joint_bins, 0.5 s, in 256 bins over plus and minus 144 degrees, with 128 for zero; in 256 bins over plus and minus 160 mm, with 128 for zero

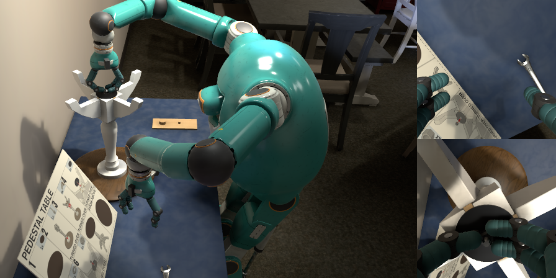R joints 109 49 -76 90 101 -92 -139, 503 -96 352, 1 -1 -100, -92 -38 -1, 6, tips 0 -13 130, 12 7 131, -12 12 131. L joints 86 87 -91 127 83 -65 23, 362 302 173, 1 0 -100, -80 60 0, 82, tips 0 50 145, 12 -49 147, -12 -49 147. Torso joints 462. Base. Camera 278 1201 1059, -8 -82 -56, -100 5 7

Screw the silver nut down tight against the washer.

128 128 128 128 128 128 145 0 128 133 126 128 129 127 128 124 127 128 128 128 128 128 128 128 166 128 128 128 128 128 128 128 128 128 128 128 128 128
